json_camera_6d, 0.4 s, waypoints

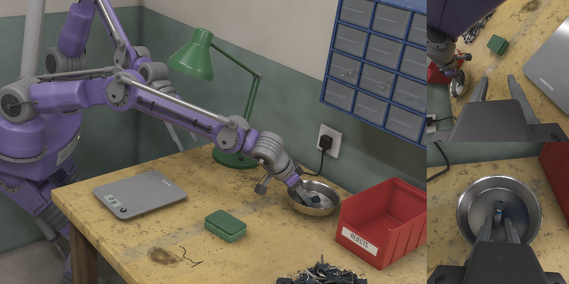R 258 161 1503, 51 60 62, 41 46 -79, 22. L -70 5 1492, 45 85 -27, -86 49 14, 36. Camera 824, 9 -89 -45
{"right": {"position": [0.258, 0.161, 1.503], "rotation": [0.756, -0.655, 0.016, 0.413, 0.457, -0.787], "gripper": 0.022}, "left": {"position": [-0.070, 0.005, 1.492], "rotation": [-0.255, -0.167, -0.952, -0.858, 0.493, 0.143], "gripper": 0.036}}

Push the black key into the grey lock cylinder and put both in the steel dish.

{"right": {"position": [0.253, 0.124, 1.481], "rotation": [0.734, -0.678, 0.039, 0.448, 0.441, -0.777], "gripper": 0.022}, "left": {"position": [-0.070, 0.005, 1.492], "rotation": [-0.255, -0.167, -0.952, -0.858, 0.493, 0.143], "gripper": 0.036}}
